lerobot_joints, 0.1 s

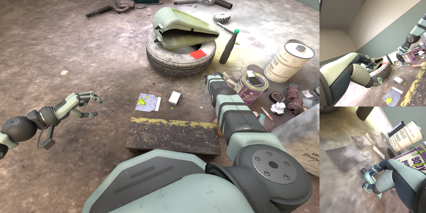R joints 70 28 3 18 28 -29 40, 524 -604 13, 1 0 -100, 9 -100 0, 32, tips 13 17 104, 20 61 105, 5 62 105, -8 34 55. L joints 118 62 39 120 -18 -20 -74, 441 83 328, 1 -73 -68, -49 59 -64, 36, tips 13 -15 105, 20 -64 105, 5 -64 105, -9 -34 56. Torso joints 17. Camera 117 -26 737, 50 -20 -84, -37 -93 0
{"right_j1.pos": 69.7, "right_j2.pos": 28.0, "right_j3.pos": 2.5, "right_j4.pos": 18.5, "right_j5.pos": 27.6, "right_j6.pos": -29.2, "right_j7.pos": 40.3, "right_grip.pos": 40, "right_thumb_x.pos": 12.9, "right_thumb_y.pos": 16.9, "right_thumb_z.pos": 104.2, "right_index_x.pos": 19.6, "right_index_y.pos": 61.2, "right_index_z.pos": 105.0, "right_middle_x.pos": 5.2, "right_middle_y.pos": 61.5, "right_middle_z.pos": 105.3, "right_ring_x.pos": -8.4, "right_ring_y.pos": 33.9, "right_ring_z.pos": 55.1, "left_j1.pos": 117.8, "left_j2.pos": 62.1, "left_j3.pos": 39.1, "left_j4.pos": 119.8, "left_j5.pos": -18.4, "left_j6.pos": -20.2, "left_j7.pos": -73.7, "left_grip.pos": 45, "left_thumb_x.pos": 12.8, "left_thumb_y.pos": -15.0, "left_thumb_z.pos": 104.6, "left_index_x.pos": 19.6, "left_index_y.pos": -63.7, "left_index_z.pos": 105.3, "left_middle_x.pos": 5.2, "left_middle_y.pos": -64.1, "left_middle_z.pos": 105.5, "left_ring_x.pos": -8.7, "left_ring_y.pos": -34.0, "left_ring_z.pos": 55.7, "t1.pos": 17.3}

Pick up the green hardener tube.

{"right_j1.pos": 70.2, "right_j2.pos": 28.0, "right_j3.pos": 2.9, "right_j4.pos": 19.2, "right_j5.pos": 28.1, "right_j6.pos": -28.9, "right_j7.pos": 39.7, "right_grip.pos": 31, "right_thumb_x.pos": 12.9, "right_thumb_y.pos": 19.7, "right_thumb_z.pos": 104.2, "right_index_x.pos": 19.6, "right_index_y.pos": 57.2, "right_index_z.pos": 105.0, "right_middle_x.pos": 5.2, "right_middle_y.pos": 56.5, "right_middle_z.pos": 105.3, "right_ring_x.pos": -8.1, "right_ring_y.pos": 33.9, "right_ring_z.pos": 55.6, "left_j1.pos": 117.9, "left_j2.pos": 62.2, "left_j3.pos": 39.1, "left_j4.pos": 119.8, "left_j5.pos": -18.4, "left_j6.pos": -20.2, "left_j7.pos": -73.7, "left_grip.pos": 45, "left_thumb_x.pos": 12.1, "left_thumb_y.pos": -15.1, "left_thumb_z.pos": 104.4, "left_index_x.pos": 19.6, "left_index_y.pos": -64.0, "left_index_z.pos": 105.4, "left_middle_x.pos": 5.2, "left_middle_y.pos": -64.3, "left_middle_z.pos": 105.1, "left_ring_x.pos": -8.7, "left_ring_y.pos": -34.0, "left_ring_z.pos": 55.0, "t1.pos": 17.4}
